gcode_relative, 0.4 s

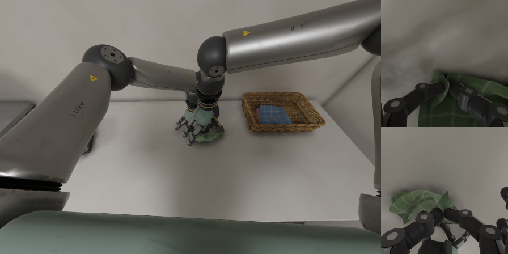R 452 -41 175, 1 -2 -100, -50 86 -3, 0, tips 0 -11 143, 23 78 145, 0 7 144, -23 78 145. L 592 6 15, -1 -2 -100, -6 -100 2, 4, tips 0 15 142, 23 -92 138, 0 -7 142, -23 -94 136. Base. Camera 131 3 614, 61 3 -79, 4 -100 0

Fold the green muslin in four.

T2 G91 G1 X0.1 Y-1.4 Z0.1 A0.0 B0.0 C0.0 S9.0
T2 M100 (thumb) 0.0 0.3 1.5
T2 M100 (index) 0.0 -3.0 -2.3
T2 M100 (middle) 0.0 -4.4 3.1
T2 M100 (ring) 0.0 4.7 2.8
